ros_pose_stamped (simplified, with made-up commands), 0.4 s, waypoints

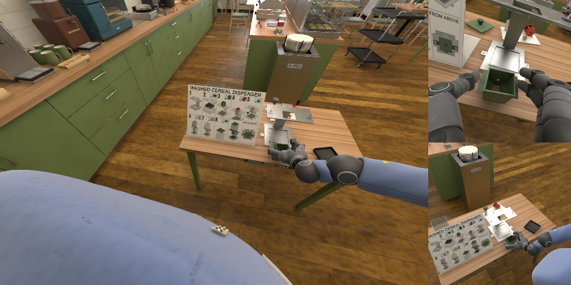R 677 19 94, 73 38 -56, 54 -82 16, 79, tips 0 -52 177, 15 50 178, -15 50 178. Base. Camera 117 40 685, 50 37 -78, 59 -81 -1
pose: {position: {x: 0.6770, y: 0.0186, z: 0.0942}, orientation: {x: -0.836, y: -0.288, z: -0.462, w: 0.066}}
gripper: {position: 0.0794}
thumb: {thumb_x: 0.0000, thumb_y: -0.0518, thumb_z: 0.1767}
index: {index_x: 0.0152, index_y: 0.0501, index_z: 0.1780}
middle: {middle_x: -0.0152, middle_y: 0.0502, middle_z: 0.1780}
base: {forward: 0.0000, left: 0.0000, turn_left: 0.000}

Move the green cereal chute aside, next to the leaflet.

pose: {position: {x: 0.6783, y: 0.0168, z: 0.0935}, orientation: {x: -0.836, y: -0.288, z: -0.462, w: 0.066}}
gripper: {position: 0.0771}
thumb: {thumb_x: 0.0000, thumb_y: -0.0479, thumb_z: 0.1767}
index: {index_x: 0.0152, index_y: 0.0463, index_z: 0.1780}
middle: {middle_x: -0.0152, middle_y: 0.0463, middle_z: 0.1780}
base: {forward: 0.0000, left: 0.0001, turn_left: 0.000}
